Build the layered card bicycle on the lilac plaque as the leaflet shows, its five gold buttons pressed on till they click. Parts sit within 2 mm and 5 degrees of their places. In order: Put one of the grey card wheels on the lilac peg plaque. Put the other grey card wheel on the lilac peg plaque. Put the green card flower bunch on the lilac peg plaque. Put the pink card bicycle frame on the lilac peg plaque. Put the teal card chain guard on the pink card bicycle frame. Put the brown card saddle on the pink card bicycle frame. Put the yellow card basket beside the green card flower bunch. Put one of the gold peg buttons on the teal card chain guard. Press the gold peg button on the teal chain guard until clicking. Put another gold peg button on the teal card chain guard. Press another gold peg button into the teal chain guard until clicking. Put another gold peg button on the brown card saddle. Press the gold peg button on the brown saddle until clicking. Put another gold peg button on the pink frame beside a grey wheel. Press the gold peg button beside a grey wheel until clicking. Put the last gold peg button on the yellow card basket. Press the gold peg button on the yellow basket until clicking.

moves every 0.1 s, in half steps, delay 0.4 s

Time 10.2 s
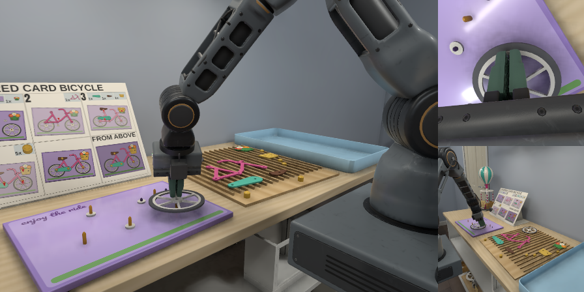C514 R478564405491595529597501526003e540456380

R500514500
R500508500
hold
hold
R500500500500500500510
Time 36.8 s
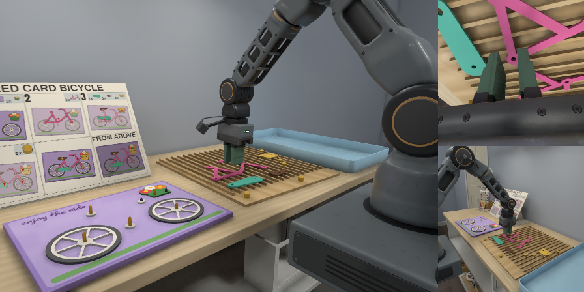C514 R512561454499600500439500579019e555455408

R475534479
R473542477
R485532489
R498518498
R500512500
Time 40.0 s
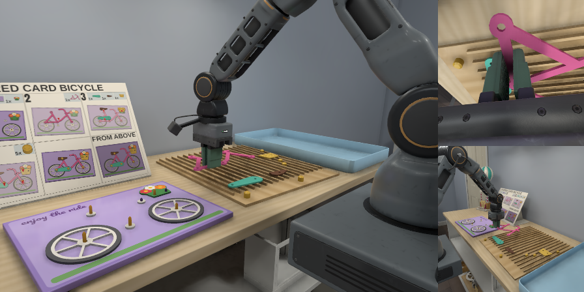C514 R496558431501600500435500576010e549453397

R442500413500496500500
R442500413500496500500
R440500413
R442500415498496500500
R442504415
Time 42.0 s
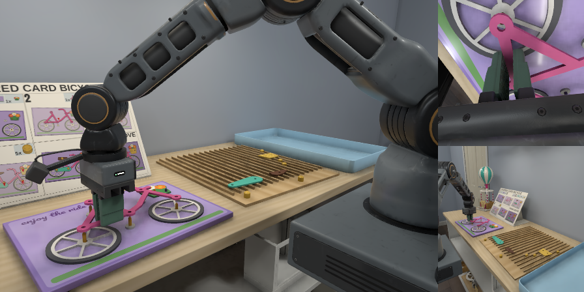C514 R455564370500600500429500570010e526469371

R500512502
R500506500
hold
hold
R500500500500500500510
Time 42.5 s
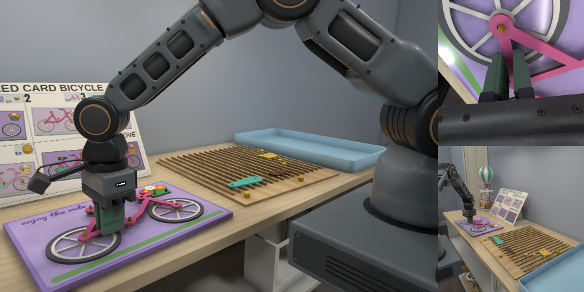C514 R455568370500600500429500570010e524471371

hold
hold
hold
R502496502
R508470508
R519442519500500500525
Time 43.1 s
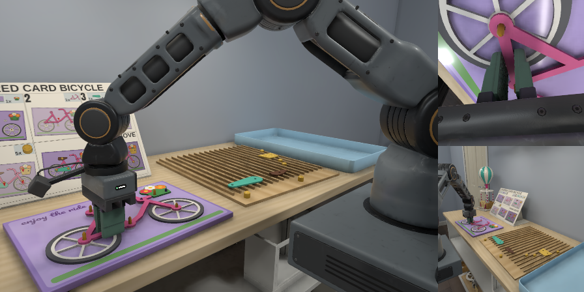C514 R455569370500600500429500570017e524471371

R538440540500502500500
R557460559
R566480571500504498500
R570492573
R570498573500504500500
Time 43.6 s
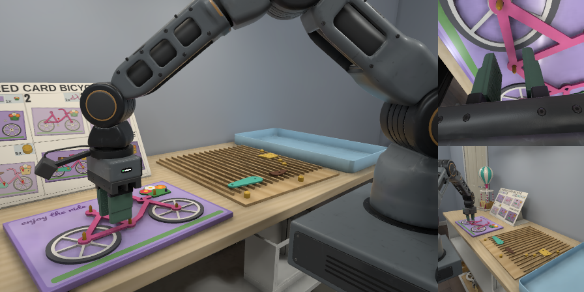C514 R458561373499600500429499570033e527467372

R570500573
R570500575500502500500
R570500575502504498500
R570500573502504498500
R570500573
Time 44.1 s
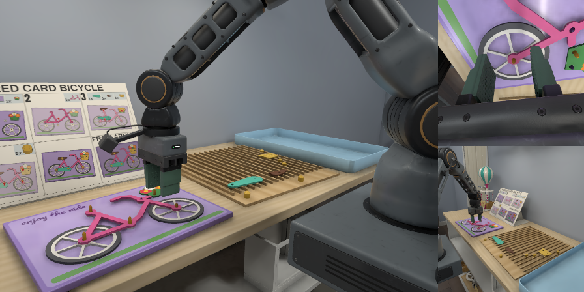C514 R476557393499600500431500573045e540456380

R572500574500502500500
R570498575500504500500
R570498575500504500500
R570502573502504498500
R570508573502504498500
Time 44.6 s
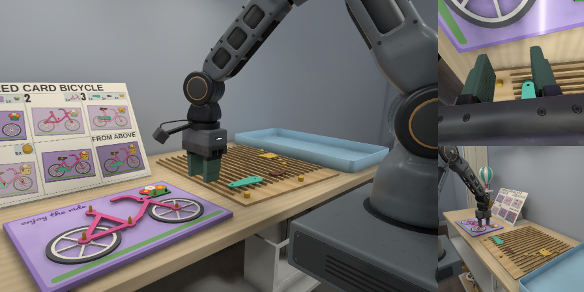C514 R495558413500600500433500574045e550450388

R566512571
R557518561500502500500
R544520548
R525514529
hold
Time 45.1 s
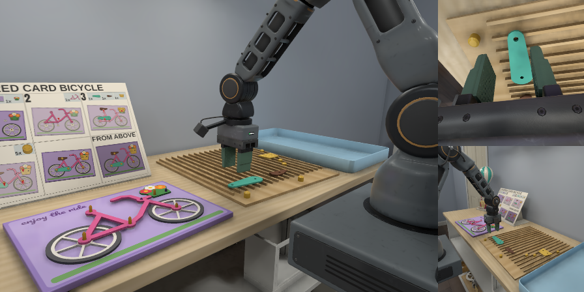C514 R515559433500600500436500577045e559448395

hold
hold
R500500500500502500500
hold
R490510491
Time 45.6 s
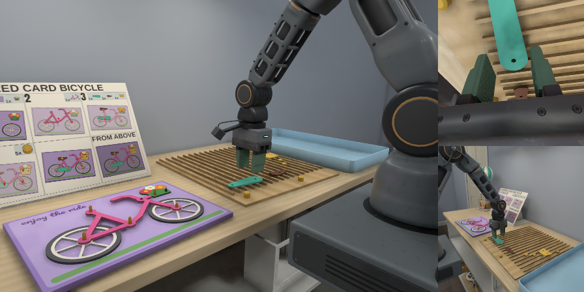C514 R523562441500600500436500577045e561449401

R471532475
R469540474
R483532487
R498518498
R502510500500500500500
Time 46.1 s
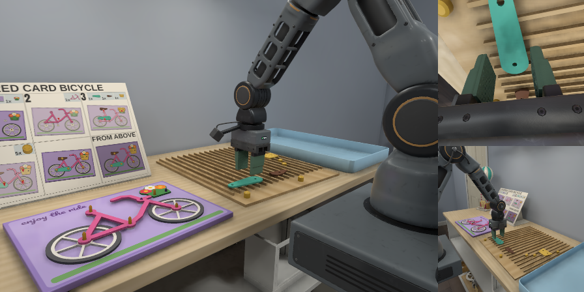C514 R521564440500600500437500578045e560449401

R500506500
hold
R500500500
R500500500500500500460
R500500500500500500460
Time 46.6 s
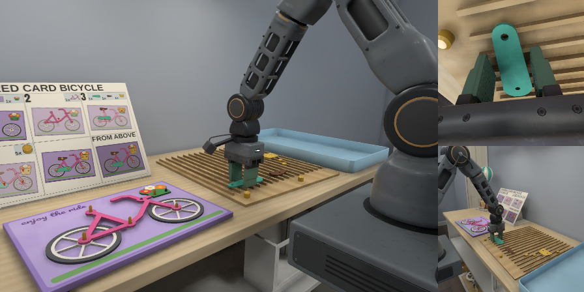C514 R518570437500600500437500578045e555453403

R500500500500500500460
R502500500500500500460
R500500500500500500465
R500500500
R500498500
R500488500
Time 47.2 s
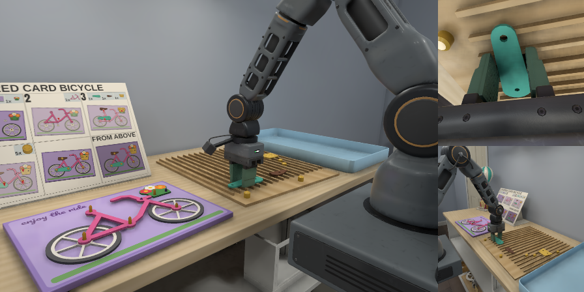C514 R518570437500600500437500578035e555453403

R500476500
R500458500
R500446500
R500464500
R500488500
hold
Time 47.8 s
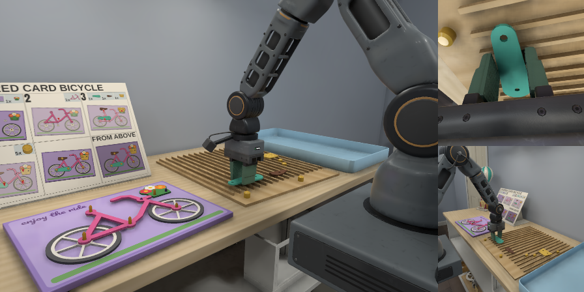C514 R518568437500600500437500578034e556452402

hold
R479492479500498500500
R456486456
R439486439500498500500
R432492431500496500500
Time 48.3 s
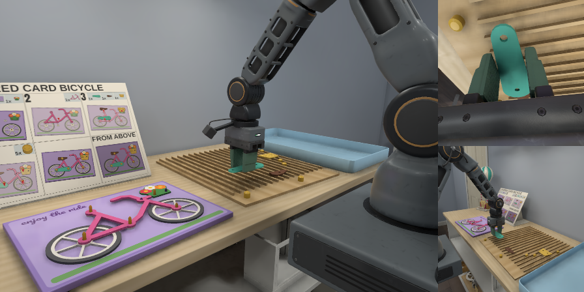C514 R518560437500600500437500578034e560449398

R428496430500496502500
R430500427500496502500
R430500427
R428500428498498500500
R428500430498496500500
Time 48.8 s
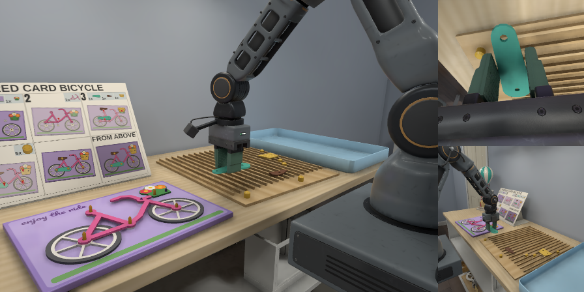C514 R506558425501600501435500576034e556448393

R430502429500496502500
R430502429500496502500
R430500429
R430500429500498500500
R428500428500496502500
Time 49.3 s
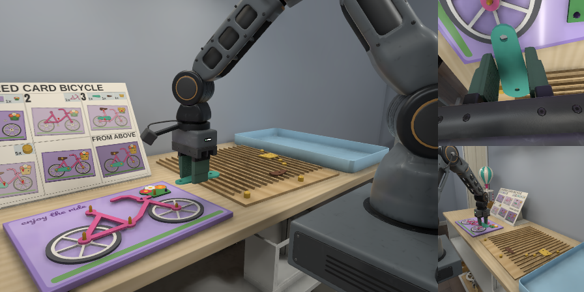C514 R486557405500600501433500574034e546452386

R428504430500496502500
R433508433498496500500
R441510441
R454510452500498502500
R475506475
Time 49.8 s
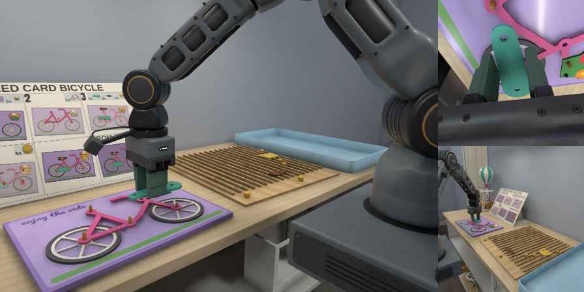C514 R467558386500600501431499572034e535459378

R492502492
hold
hold
R499516490
R499532480
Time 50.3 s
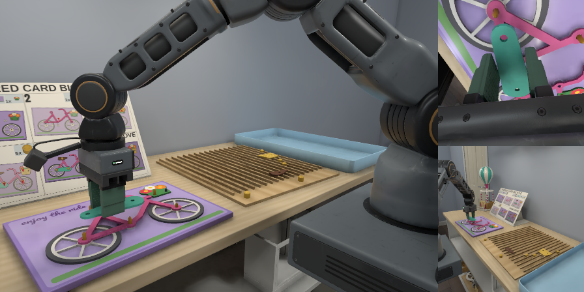C514 R453560371499600501429498570034e527468372

R499530482
R500518494
R500512500
R500512500
R500510500
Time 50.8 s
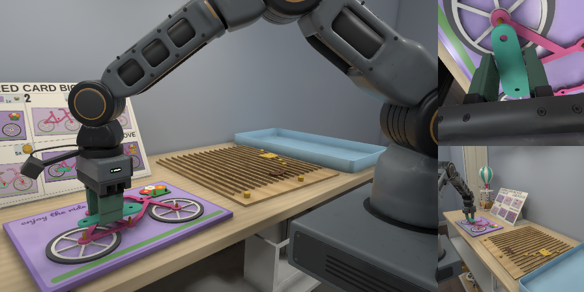C514 R453562370499600501429499571034e525469371

R502510500
R500508500
R500506500
hold
hold
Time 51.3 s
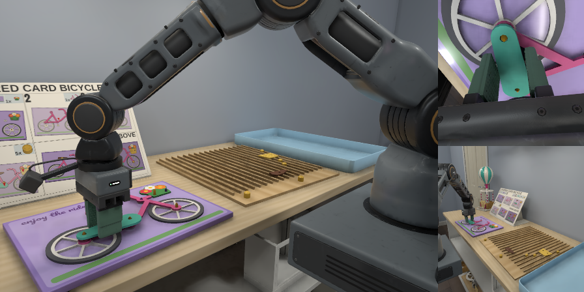C514 R453567368499600501429498571034e524471370

R500500502500500500510
hold
hold
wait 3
R506484504
R515454511
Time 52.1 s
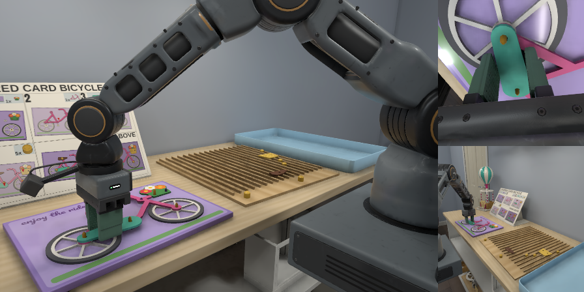C514 R453569369499600501429499571034e523472370

R532442530500500500492
R553454553500502500500
R568474569
R574490572500502498500
R576498572500502498500
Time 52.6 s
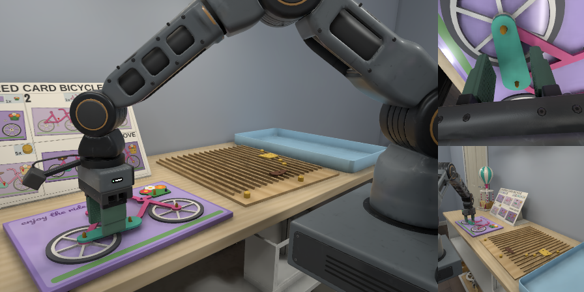C514 R454566369499600501429498570044e526469371

R576500572500502498500
R576500572500504500500
R574500572
R574500574500502498500
R574500574500502498500
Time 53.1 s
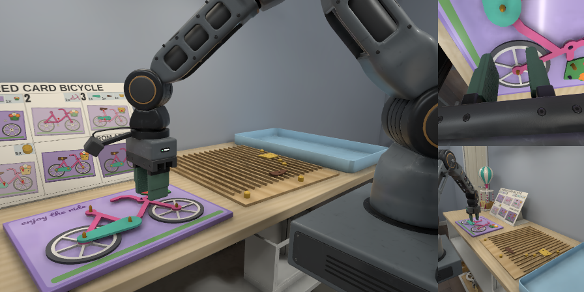C514 R472558387499600501430499572036e539456378

R574500572
R576498572502502498500
R576498572502504498500
R574500572
R574502574500502500500
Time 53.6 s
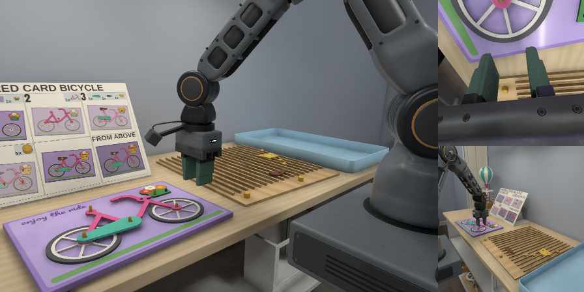C514 R493558407499600500432499573036e550450386

R574500574500502500500
R574500574
R574500574502502498500
R574500574
R576500574500502498500
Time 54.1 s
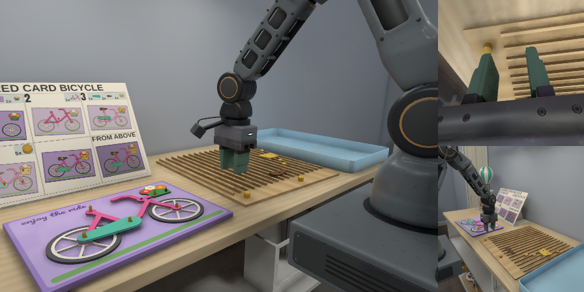C514 R513558427499600500434499575036e560447393

R574504574500504498500
R574510574
R568516569
R557520557500502500500
R538518538
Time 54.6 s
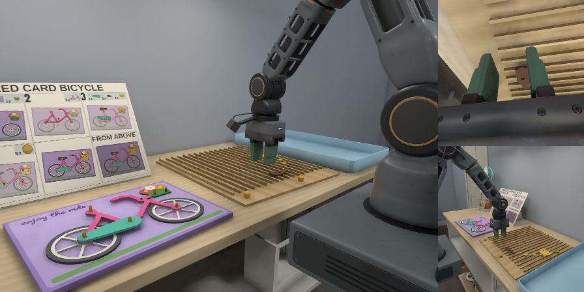C514 R532557445500600500435500576036e568447400

R517510519
hold
hold
hold
hold
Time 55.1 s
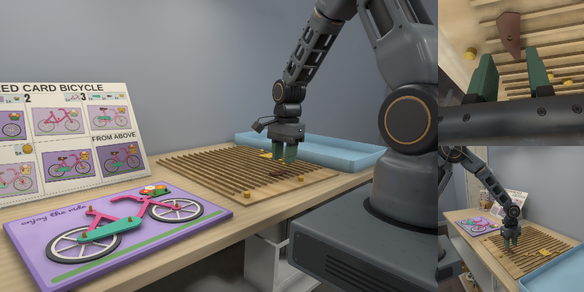C514 R550561463500600499437500577036e572450410

hold
hold
R498500500
hold
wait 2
R496520494
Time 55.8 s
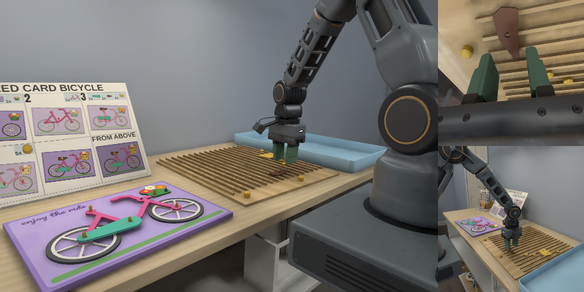C514 R550562464500600500437500577036e572450410

R492540490
R494540494
R498526498
R500514500
R500508500
R500504500
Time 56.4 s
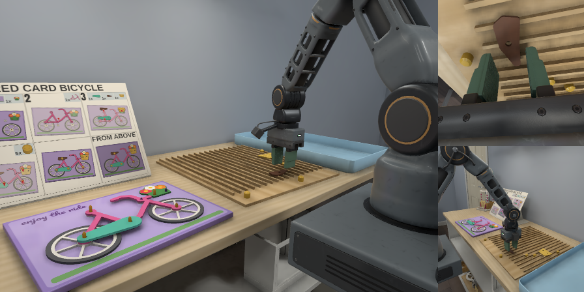C514 R549566463500600500437500577036e571452412

hold
R500500500500500500464
hold
hold
hold
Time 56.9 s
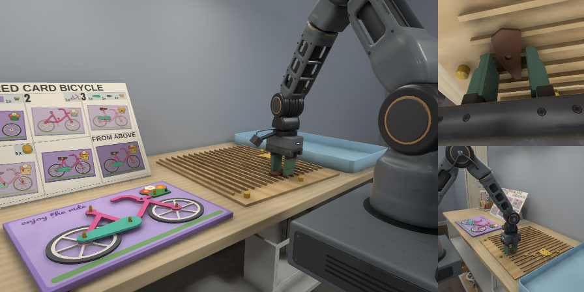C514 R549570462500600500437500577036e569454415

hold
hold
R500498500
R500488500
R500476500
R500458500
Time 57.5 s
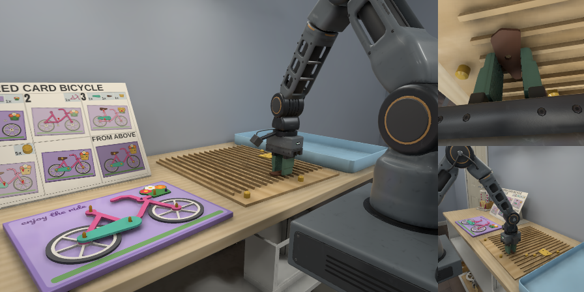C514 R549570462500600500437500577025e569454415

R500448500
R500464500
hold
hold
R500500500
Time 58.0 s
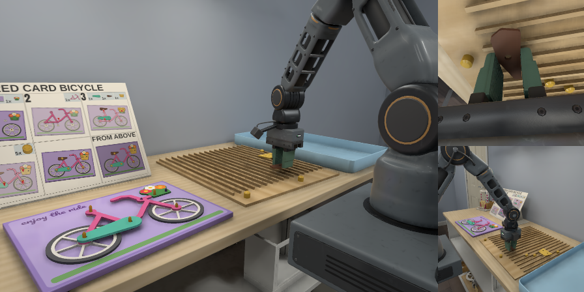C514 R549563462500600500437500577025e571451412

R496498496
R473490481
R448484465500498500500
R429486449
R419492444500498500500
